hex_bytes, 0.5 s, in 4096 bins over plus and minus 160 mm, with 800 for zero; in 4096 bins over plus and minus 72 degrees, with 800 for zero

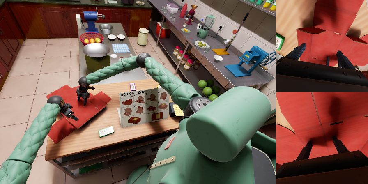R -370 989 696, -21 94 -26, 79 0 -62, 70. L -374 895 509, 15 97 20, -79 -1 61, 104. Base. Camera 1006, 10 75 66, 99 -13 0

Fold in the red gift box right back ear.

8008008008008008005D17B7610AE480584D7FD0B0800800800
